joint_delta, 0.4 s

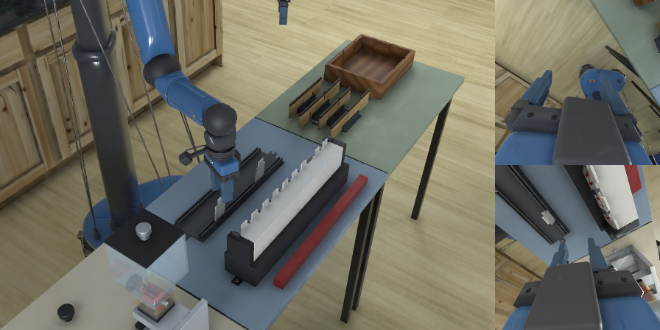R joints 58 14 89 0 -104 -89, 313 -588 205, 0 0 -100, 51 -86 0, 40. L joints 23 17 86 0 -103 -23, 500 398 201, 0 0 -100, 0 -100 0, 94. Torso joints 845. Base. Camera 386 -1643 1202, -1 76 -65, 100 1 0

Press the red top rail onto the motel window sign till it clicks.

R498499503499498502500 L502501497501502499500 B522434621
